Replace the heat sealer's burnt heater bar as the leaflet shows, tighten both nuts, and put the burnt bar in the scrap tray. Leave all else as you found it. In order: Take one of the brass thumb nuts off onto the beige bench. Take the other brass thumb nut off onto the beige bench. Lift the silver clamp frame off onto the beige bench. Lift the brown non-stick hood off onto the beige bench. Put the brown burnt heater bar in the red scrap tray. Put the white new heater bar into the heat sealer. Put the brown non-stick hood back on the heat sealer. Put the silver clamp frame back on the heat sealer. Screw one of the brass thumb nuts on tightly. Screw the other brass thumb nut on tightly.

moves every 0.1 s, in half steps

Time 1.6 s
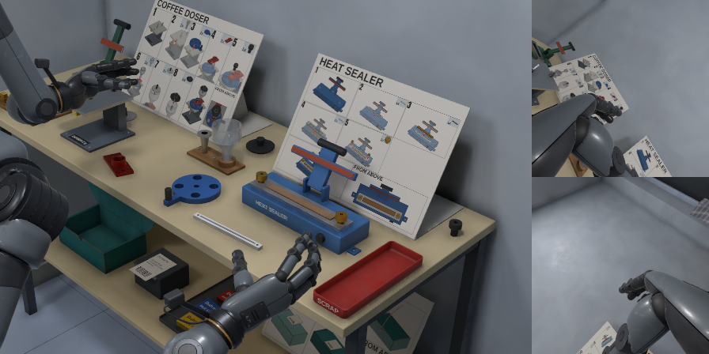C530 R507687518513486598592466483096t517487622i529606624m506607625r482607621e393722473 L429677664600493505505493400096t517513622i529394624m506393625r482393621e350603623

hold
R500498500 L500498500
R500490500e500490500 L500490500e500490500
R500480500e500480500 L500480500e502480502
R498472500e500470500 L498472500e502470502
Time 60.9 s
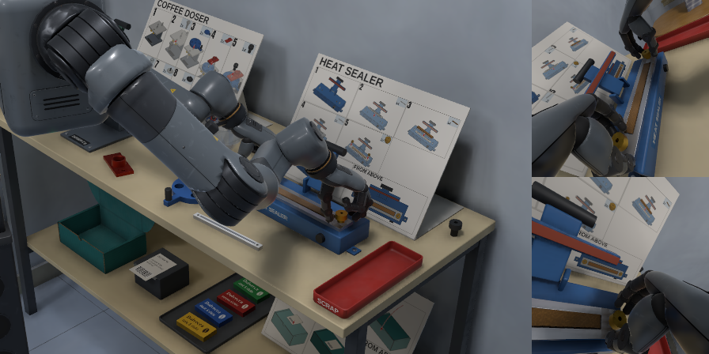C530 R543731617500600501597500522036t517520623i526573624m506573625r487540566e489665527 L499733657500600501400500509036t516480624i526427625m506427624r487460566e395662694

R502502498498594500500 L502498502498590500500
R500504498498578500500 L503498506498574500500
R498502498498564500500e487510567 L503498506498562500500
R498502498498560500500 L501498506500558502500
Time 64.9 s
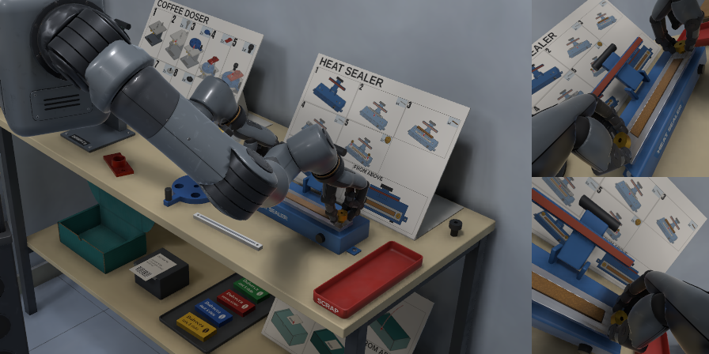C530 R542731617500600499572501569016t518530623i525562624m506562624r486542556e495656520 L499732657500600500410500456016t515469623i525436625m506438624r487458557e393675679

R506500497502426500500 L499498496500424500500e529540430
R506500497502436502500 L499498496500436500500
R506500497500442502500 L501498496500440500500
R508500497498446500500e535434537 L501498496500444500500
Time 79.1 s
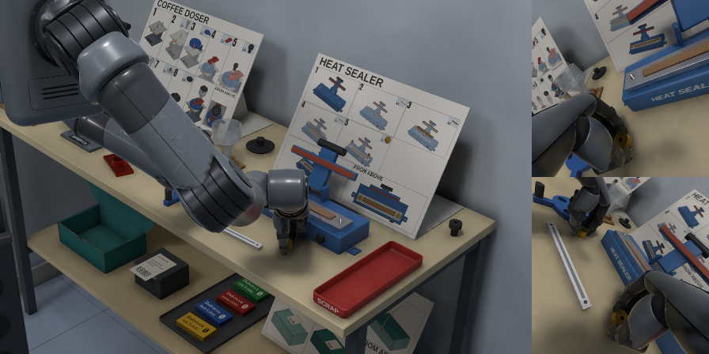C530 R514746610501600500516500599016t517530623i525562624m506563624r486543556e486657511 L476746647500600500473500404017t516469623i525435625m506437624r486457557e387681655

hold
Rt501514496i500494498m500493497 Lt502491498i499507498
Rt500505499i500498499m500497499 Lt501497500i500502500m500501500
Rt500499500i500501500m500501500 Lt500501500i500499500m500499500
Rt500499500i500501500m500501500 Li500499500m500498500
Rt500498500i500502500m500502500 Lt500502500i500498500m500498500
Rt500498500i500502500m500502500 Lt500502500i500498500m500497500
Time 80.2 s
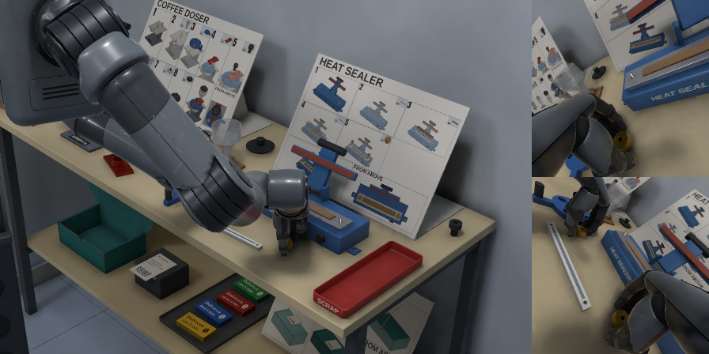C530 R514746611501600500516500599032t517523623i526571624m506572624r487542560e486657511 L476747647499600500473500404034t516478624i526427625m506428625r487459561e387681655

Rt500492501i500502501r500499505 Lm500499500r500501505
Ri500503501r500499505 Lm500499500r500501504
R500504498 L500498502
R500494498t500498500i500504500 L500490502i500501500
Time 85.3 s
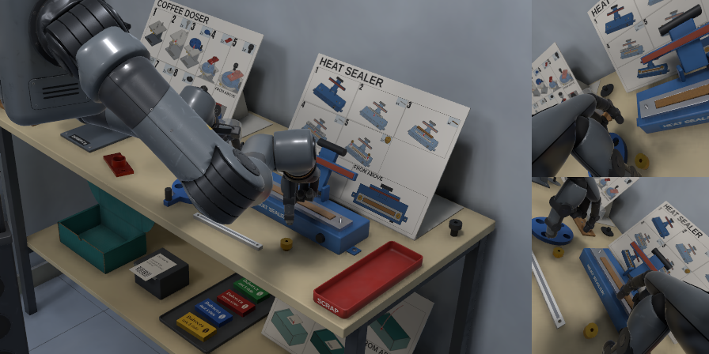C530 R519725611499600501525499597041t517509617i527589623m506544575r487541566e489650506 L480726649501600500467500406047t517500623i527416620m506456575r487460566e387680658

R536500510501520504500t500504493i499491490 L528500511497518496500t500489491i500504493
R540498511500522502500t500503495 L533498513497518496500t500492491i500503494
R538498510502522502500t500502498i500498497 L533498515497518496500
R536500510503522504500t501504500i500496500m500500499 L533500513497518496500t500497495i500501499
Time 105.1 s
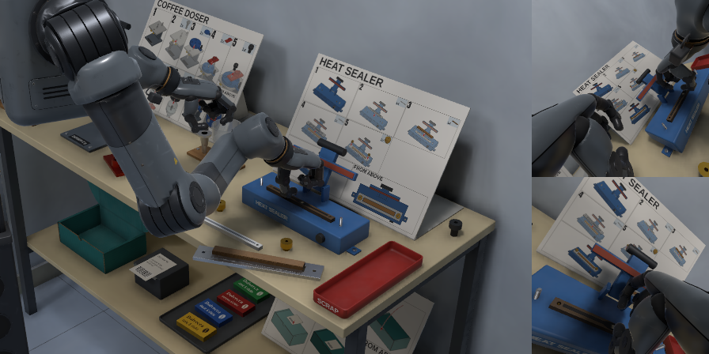C530 R522730636509599509582487556010t517527607i526565608m506544575r487541566e466677534 L473708668529595510410530470013t518474607i526433609m506456575r487460567e365640700

hold
R500502500i500501500
R502512500
R502524498
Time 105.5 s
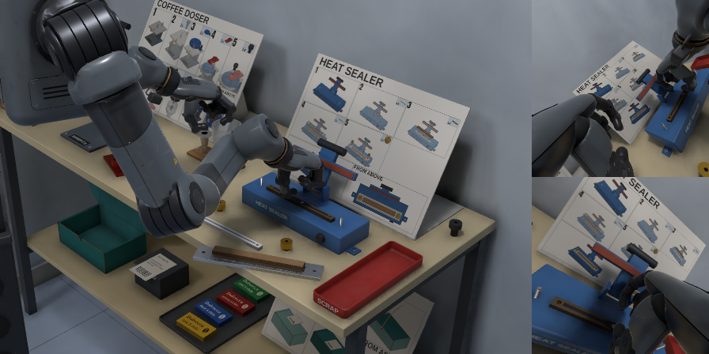C530 R522730636510599509581487557011t517527607i526565608m506544575r487541566e466677534 L473709668529595510410530470013t518474607i526433609m506456575r487460567e365640700

R500532498
R500538498
R502532500
R500522500
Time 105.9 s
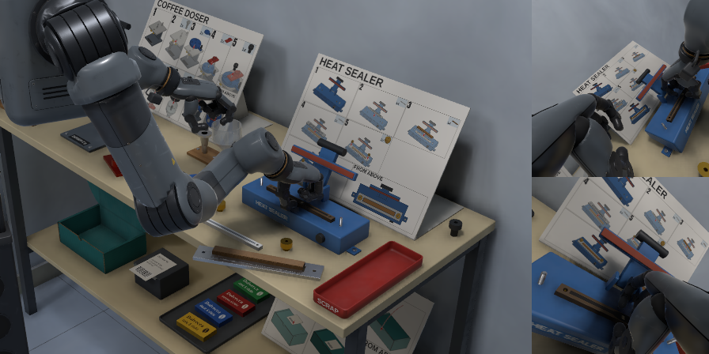C530 R522738636510599509581487557010t517527607i526564608m506544575r487541566e465677535 L473708667529595510410530470013t518474607i526433609m506456575r487460567e365640700

R500514500
R502510502i500502501
Rt501499501
hold
Rt501502501i500499501
R504508501t501504501i500496501
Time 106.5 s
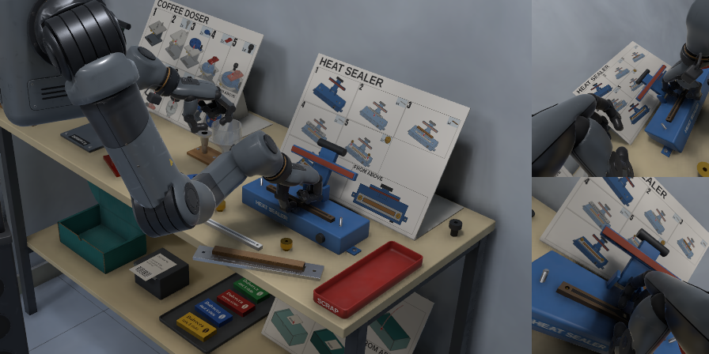C530 R522739635510599510581486557010t517528607i526565609m506544575r487541566e464678535 L473708667529595510410531470013t518474607i526433609m506456575r487460567e365640700

R504506501
Rt500503501i499495500
Ri500494500
R502504500i500498500
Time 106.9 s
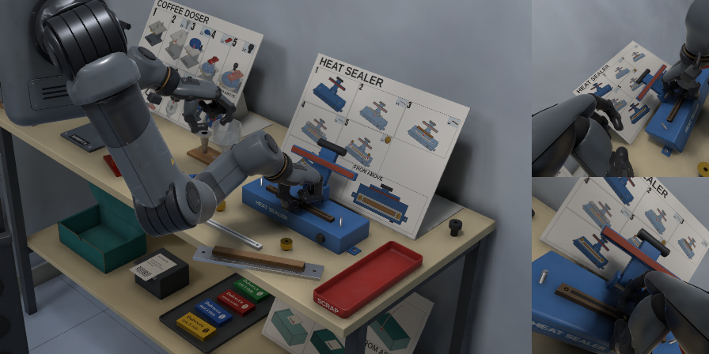C530 R522739636510599510581487557003t517532607i525559610m506544575r487541566e464678536 L473708668529595510410530470013t518474607i526433609m506456575r487460567e365640700

Rt500497500i500499499
Rt500500499i500497497m500500499r500500499
Rt501503498i500494496m500500497r500500497
Rt501505498i500493496
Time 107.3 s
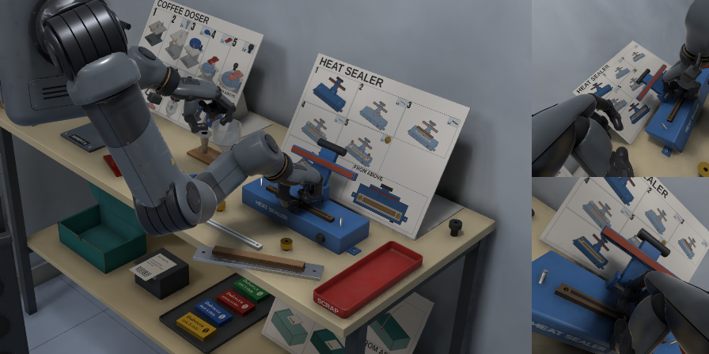C530 R522739636510599510581486557002t518532606i525558608m506544572r487541564e464678536 L473708668529595510410530470013t518474607i526433609m506456575r487460567e365640700

Rm500500497r500500497
R502504500t500506499i499492497m500500497r500500497
R502502502m500500497
R502498502m500500497r500500497
R502492502t501506498m500500497
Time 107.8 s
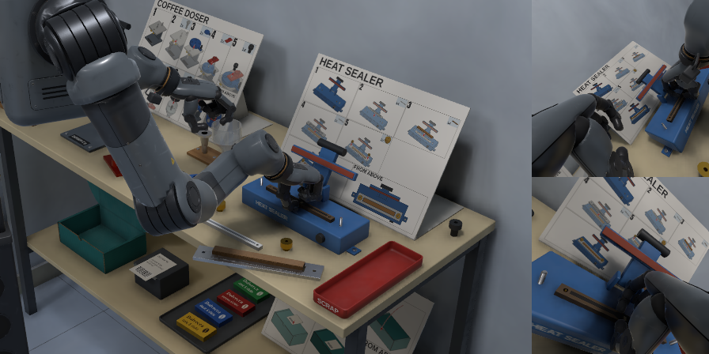C530 R522739636510599509581487556002t517532607i525557609m506544568r487541561e465677536 L473708668529595510410530470013t518474607i526433609m506456575r487460567e365640700

R502486500m500500497r500501497
R502480500
R500478500m500500497r500501498
R500474500
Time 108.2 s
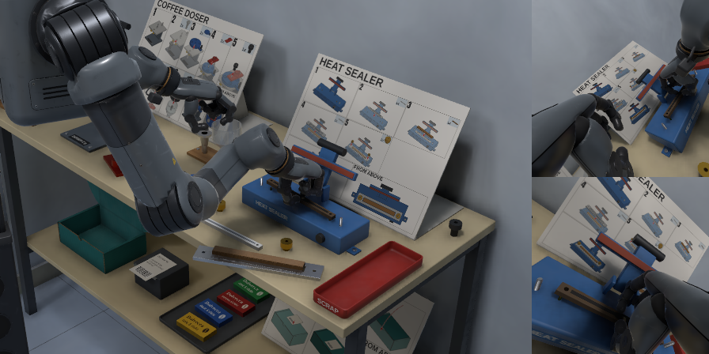C530 R523735636510599509581487556002t517532607i525556609m506544565r487542558e465677535 L473708668529595510410530470013t518474607i526433609m506456575r487460567e365640700

R500470500
R500470500t502507497m500501499r500501499e511494492
R500480500
hold
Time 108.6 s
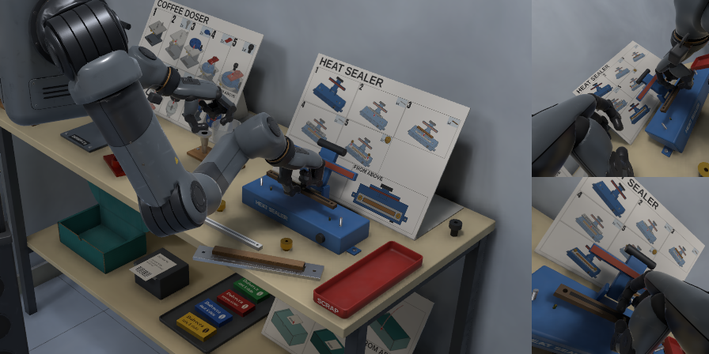C530 R523729636509599509581487556002t517532607i525556609m506544563r486543556e467676534 L473708668529595510410530470013t518474607i526433609m506456575r487460567e365640700

hold
hold
R501492492502510502500
R505484481502520502500
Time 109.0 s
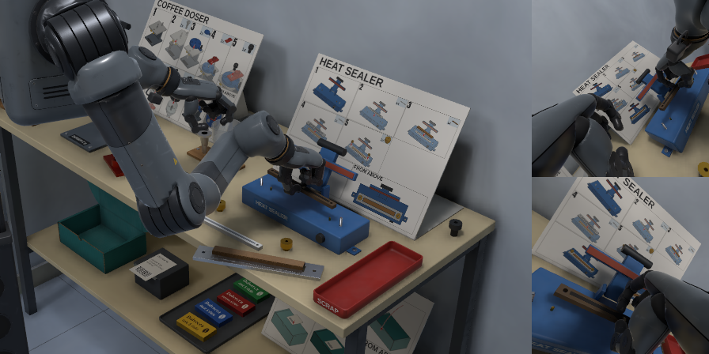C530 R523728635509599510584487552002t517532607i525556609m506545563r486543556e466677534 L473709668529595510410530470013t518474607i526433609m506456575r487460567e365640700

R511484470502528502500
R520486460502534502500
R527492453502538502500
R532494450502538502500
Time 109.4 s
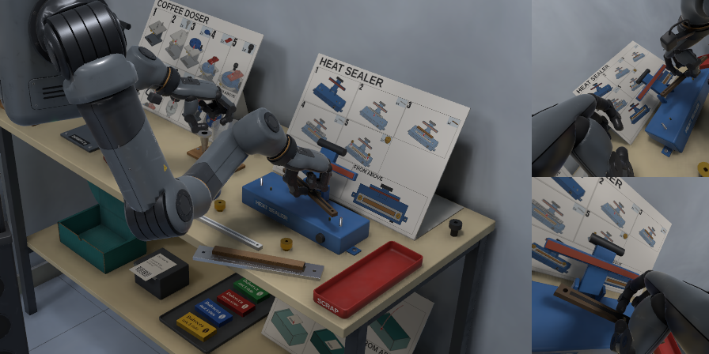C530 R527726627510599509594487532002t517532607i525556609m506545563r486543556e461679533 L473708668529595510410530470013t518474607i526433609m506456575r487460567e365640700

R534498448502536502500
R534500448502538502500e493502497
R534500448502538502500
R536500447502538502500
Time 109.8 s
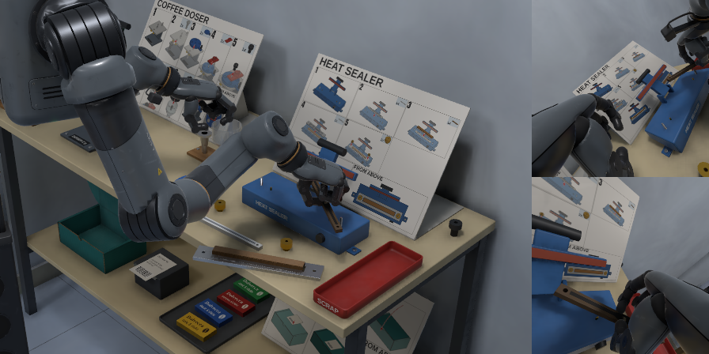C530 R535725614511599508599489500002t517532607i525556609m506545563r486543556e459679532 L473708668529595510410530470013t518474607i526433609m506456575r487460567e365640700

R536500447502538502500
R536500447500536502500
R536500447500536502500
R536498447502538502500
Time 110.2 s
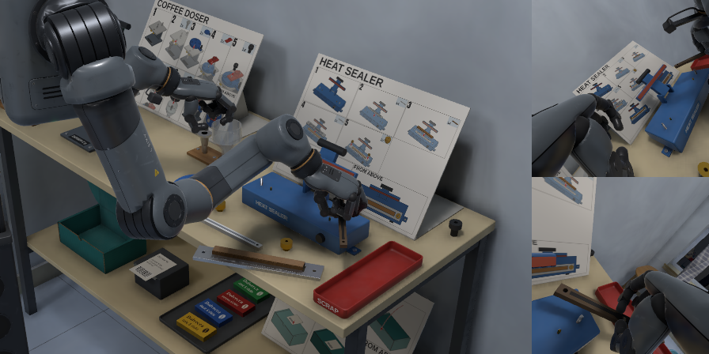C530 R543726602511599507596491472002t517532607i525556609m506545563r486543556e458680534 L473709668529595510410530470013t518474607i526433609m506456575r487460567e365640700

R534498448502538502500
R534500448502538502500
R532502452502536500500e514496512
R531504454502536502500e527492504
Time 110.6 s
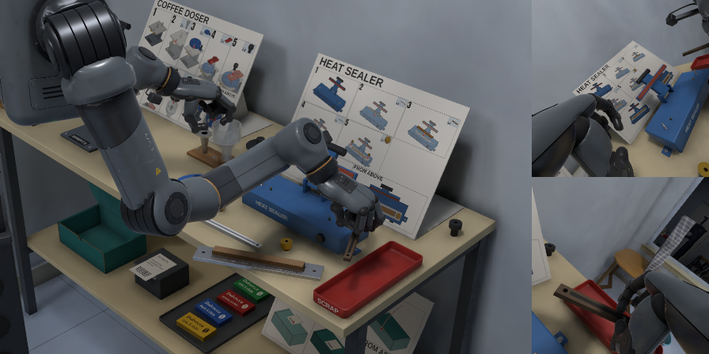C530 R550726591512599506584493446002t517532607i525556609m506545563r486543556e459679537 L473709668529595510410530470013t518474607i526433609m506456575r487460567e365640700

R529510457502538502500e533488503
R526516461502538502500e527490514
R519526470500536502500e522492521
R514532477502536502500e528488520
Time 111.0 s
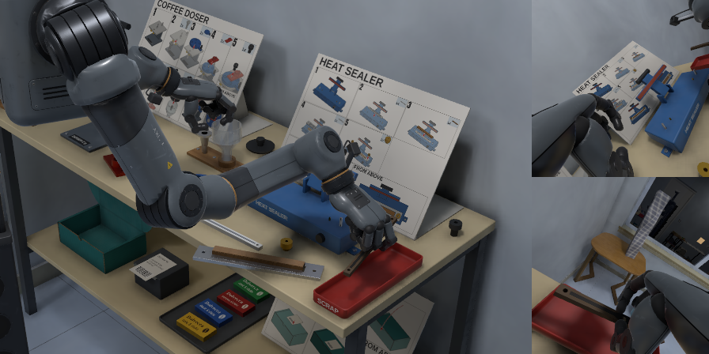C530 R555731583512599504566495425002t517532607i525556609m506545563r486543556e465677539 L473709667529595510410530470013t518474607i526433609m506456575r487460567e365640700

R510532486502530502500e523488518
R505528493500520500500e519490515
R500516498500510500500e512494508
hold
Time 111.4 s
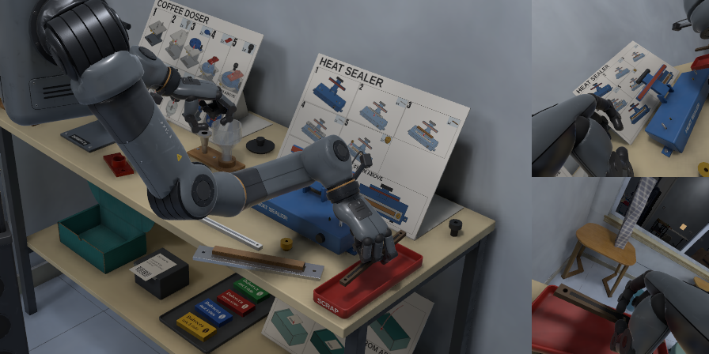C530 R556735582512599503555496417002t517532607i525556609m506545563r486543556e469675542 L473709668529595510410530470013t518474607i526433609m506456575r487460567e365640700

hold
hold
R502508498503500504500
R501516496503500506500
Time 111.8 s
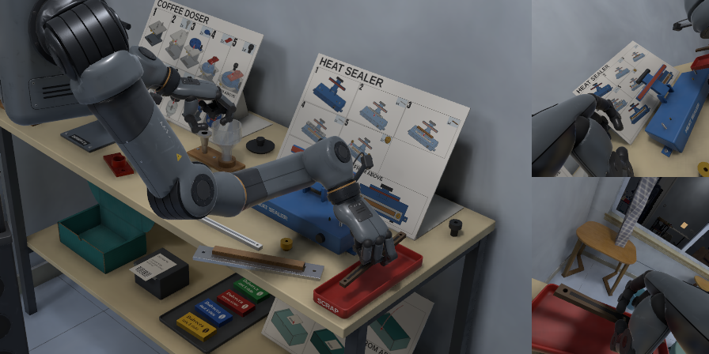C530 R556737581510599504555498417002t517532607i525556609m506545563r486543556e470675542 L473709668529595510410530470013t518474607i526433609m506456575r487460567e365640700

R499524496503498506500
R500528498503498504500
R500526498
R500522500
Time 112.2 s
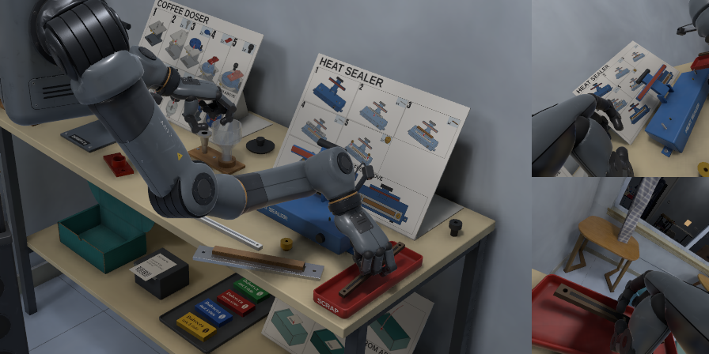C530 R556742581508599506556500417002t517532607i525556609m506545563r486543556e470675543 L473709668529595510410530470013t518474607i526433609m506456575r487460567e365640700

R500518500
R500514500
hold
hold
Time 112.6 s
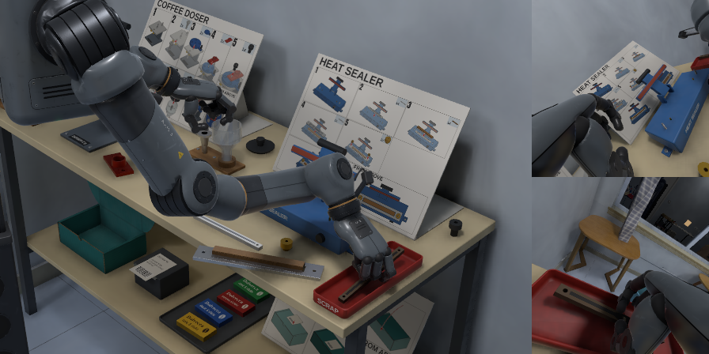C530 R556745581508599506556500417002t517532607i525556609m506545563r486543556e470675544 L473709668529595510410530470013t518474607i526433609m506456575r487460567e365640700

hold
hold
Rt501504498i500497498
Rt501500500i500499500
Rt500499500i500501500
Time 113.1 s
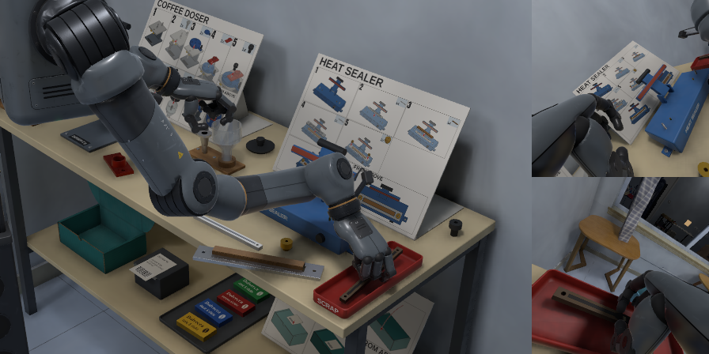C530 R556745581508599506556500417003t517531607i525557609m506545563r486543556e470675544 L473709668529595510410530470013t518474607i526433609m506456575r487460567e365640700

Rt500498500i500502500
R500500500t500498500i500502500
Rt500498500i500504500m500500501r500500501
Rt501500500m500499506r500499505
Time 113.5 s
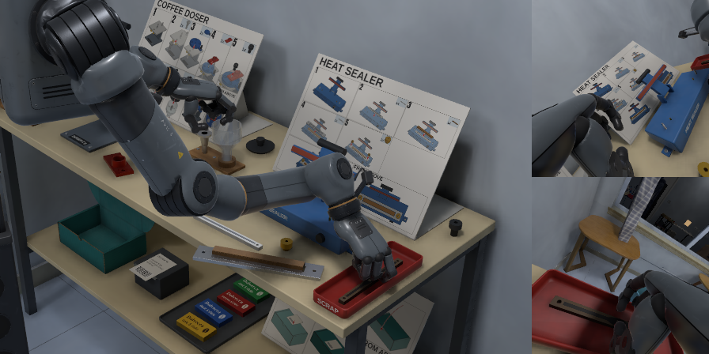C530 R556745581508599506556500417007t517529607i525560609m506545564r486543557e470675544 L473709668529595510410530470013t518474607i526433609m506456575r487460567e365640700

Rt500501500m500500506
R500496500m500500506r500499505 L501502496500498500500
R500488500m500500506r500499505 L504506485500494500500
R500472498r500499505 L507512468498488500500
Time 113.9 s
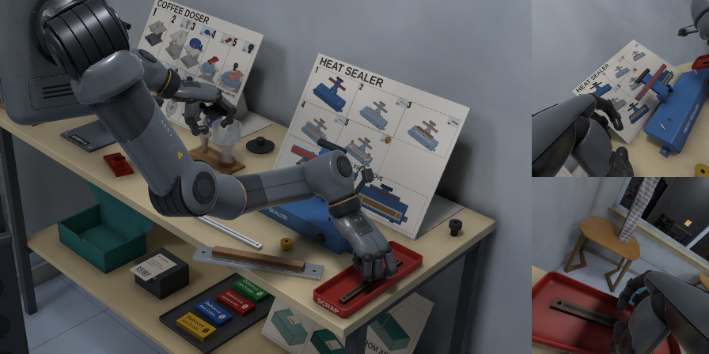C530 R556743581508599506556500417006t517530607i525562609m506544572r487541564e470675543 L474710665528595510411530467013t518474607i526433609m506456575r487460567e365642699

R500456498m500500504 L510520452496480503500
R497448496497494496500 L513526433495474505500e539588453
R493448495494484491500 L517530422495470505500e550596437
R491456493493476485500 L519532418495468505500e553596420
